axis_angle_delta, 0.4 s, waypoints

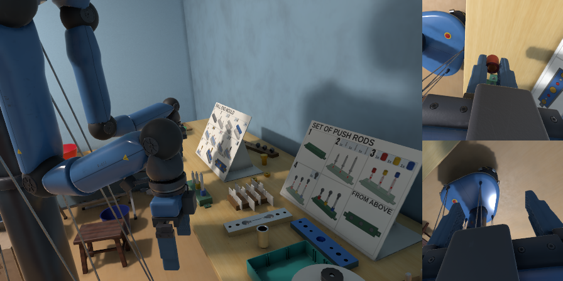R 340 -340 197, 0 0 -100, -22 -98 0, 94. L 311 433 108, 0 0 -100, 97 26 0, 20. Base. Camera 402 -856 573, 5 95 -31, 99 -8 -10

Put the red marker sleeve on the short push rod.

right position: 0.0 0.0 0.0
left position: 5.9 -13.5 1.3; rotation: -0.88 0.47 -0.10 0.3; gripper: 0.1
base: 0.0 0.0 0.0
